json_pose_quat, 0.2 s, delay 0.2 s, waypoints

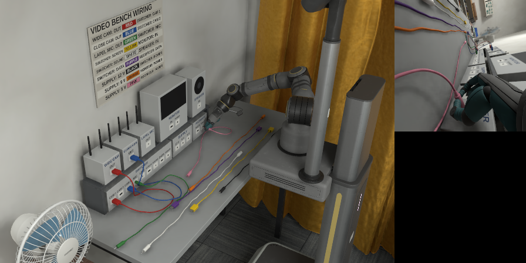R 526 -92 31, 47 7 -88, 0 100 8, 2, tips 15 28 90, 15 48 92, 5 38 52. Base. Camera -453 1535 1174, 46 -72 -52, -84 -54 0
{"arm": {"position": [0.526, -0.092, 0.031], "rotation": [0.242, 0.009, 0.969, 0.037], "gripper": 0.002, "thumb": [0.015, 0.028, 0.090], "index": [0.015, 0.048, 0.092], "middle": [0.005, 0.038, 0.052]}, "base": [0.000, 0.000, 0.000]}

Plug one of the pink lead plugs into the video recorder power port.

{"arm": {"position": [0.529, -0.092, 0.032], "rotation": [0.249, 0.010, 0.968, 0.036], "gripper": 0.001, "thumb": [0.016, 0.034, 0.087], "index": [0.016, 0.042, 0.088]}, "base": [0.000, -0.001, 0.000]}
